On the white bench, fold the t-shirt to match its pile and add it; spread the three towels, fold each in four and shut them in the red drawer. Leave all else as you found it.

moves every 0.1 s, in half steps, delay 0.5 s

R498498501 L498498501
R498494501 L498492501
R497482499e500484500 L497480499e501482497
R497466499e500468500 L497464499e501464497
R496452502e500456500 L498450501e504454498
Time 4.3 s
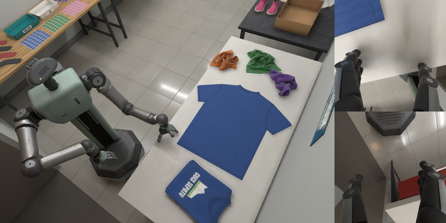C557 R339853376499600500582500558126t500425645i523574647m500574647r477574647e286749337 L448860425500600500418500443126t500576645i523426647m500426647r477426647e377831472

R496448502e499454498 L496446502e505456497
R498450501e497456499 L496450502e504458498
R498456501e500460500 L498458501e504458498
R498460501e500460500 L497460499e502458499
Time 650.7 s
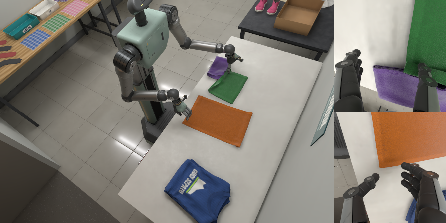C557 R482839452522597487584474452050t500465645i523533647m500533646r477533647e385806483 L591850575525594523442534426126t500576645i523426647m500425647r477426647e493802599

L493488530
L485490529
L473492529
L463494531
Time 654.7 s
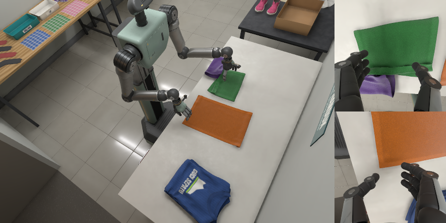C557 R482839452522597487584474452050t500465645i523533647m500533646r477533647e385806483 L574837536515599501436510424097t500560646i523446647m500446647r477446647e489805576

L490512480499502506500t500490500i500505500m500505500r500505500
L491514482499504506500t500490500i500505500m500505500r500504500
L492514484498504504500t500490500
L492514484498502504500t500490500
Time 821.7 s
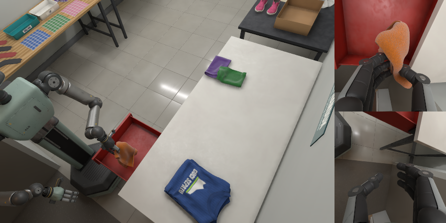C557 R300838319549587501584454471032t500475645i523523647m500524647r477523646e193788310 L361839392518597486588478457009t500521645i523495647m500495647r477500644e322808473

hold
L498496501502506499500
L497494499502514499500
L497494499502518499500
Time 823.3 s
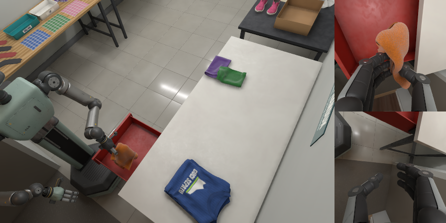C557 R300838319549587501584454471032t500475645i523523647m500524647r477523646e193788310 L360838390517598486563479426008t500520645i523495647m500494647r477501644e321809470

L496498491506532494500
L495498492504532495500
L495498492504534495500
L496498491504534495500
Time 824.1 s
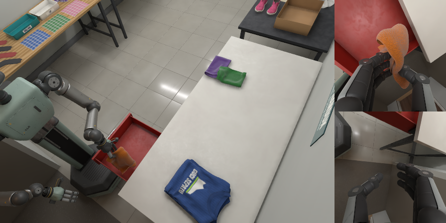C557 R300838319549587501584454471032t500475645i523523647m500524647r477523646e193788310 L359837385516598487517484403008t500520645i523495647m500494647r477501644e318810466

L497500492504528495500
L496500491504526495500
L496500491504526495500
L499500491502526496500
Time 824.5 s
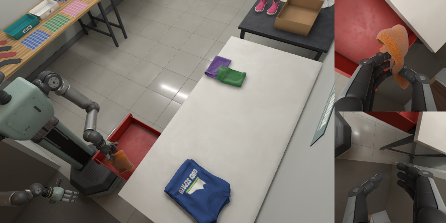C557 R300838319549587501584454471032t500475645i523523647m500524647r477523646e193788310 L358837383516598487494488401007t500519644i523495647m500494647r477501644e317811464

L500500493502524496500
L497500492503522498500
L496500493503520498500
L497500495502516496500
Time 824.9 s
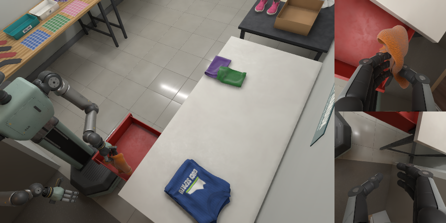C557 R300838319549587501584454471032t500475645i523523647m500524647r477523646e193788310 L358838380517598488474492404007t500519644i523495647m500494647r477501644e316811462

L498502497502514496500
hold
L498498501500504500500
hold
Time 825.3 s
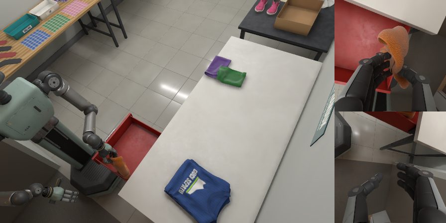C557 R300838319549587501584454471032t500475645i523523647m500524647r477523646e193788310 L358838378517598487459495409007t500519644i523495647m500494647r477501644e314812460

L499498503
hold
hold
hold
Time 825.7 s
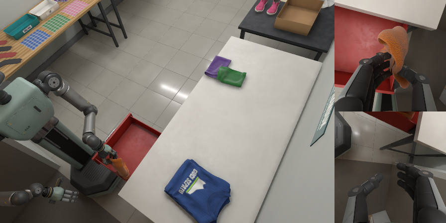C557 R300838319549587501584454471032t500475645i523523647m500524647r477523646e193788310 L358839377517598488455497411007t500519644i523495647m500494647r477501644e314812460

hold
hold
hold
L502508506
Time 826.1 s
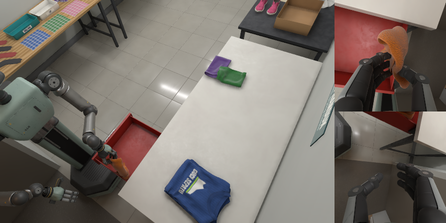C557 R300838319549587501584454471032t500475645i523523647m500524647r477523646e193788310 L358839377517598488455496411007t500519644i523495647m500494647r477501644e314812460

L507518510
L509524513500502500500
L510524515
L511528517
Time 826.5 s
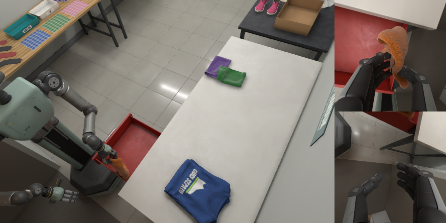C557 R300838319549587501584454471032t500475645i523523647m500524647r477523646e193788310 L358839377517598488455496411007t500519644i523495647m500494647r477501644e314812460

L514528517499502498500
L515528519499504498500
L517528522
L519528526500502500500
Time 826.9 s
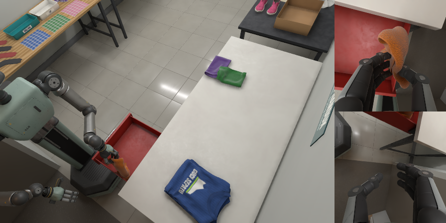C557 R300838319549587501584454471032t500475645i523523647m500524647r477523646e193788310 L359844380517598488454497411007t500519644i523496647m500494647r477501644e310813461

L522526526
L523526528
L524526530500502500500
L526524529
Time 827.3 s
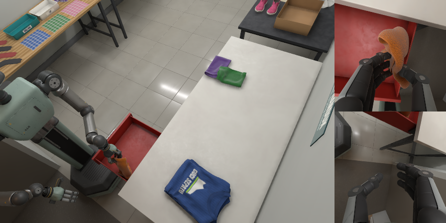C557 R300838319549587501584454471032t500475645i523523647m500524647r477523646e193788310 L363851384517598487453496412007t500519644i523496647m500494647r477501644e305814461

L523524528
L523524528500502500500
L525522527
L524520525500502500500
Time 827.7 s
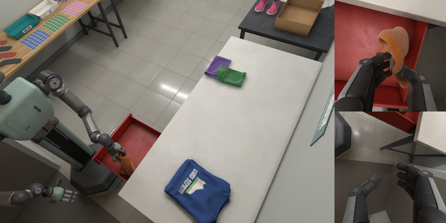C557 R300838319549587501584454471032t500475645i523523647m500524647r477523646e193788310 L368857389516598487452496412007t500519644i523496647m500494647r477501644e300815460

L522520526500502500500
L520518523
L520516523502502499500
L518512520
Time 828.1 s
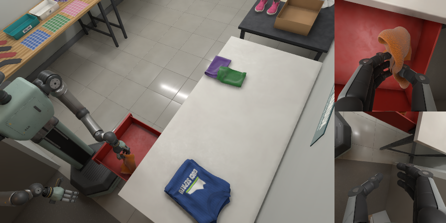C557 R300838319549587501584454471032t500475645i523523647m500524647r477523646e193788310 L373862395516598487452496413007t500519644i523496647m500494647r477501644e296816458

L514510517500502500500
L508504512
hold
hold
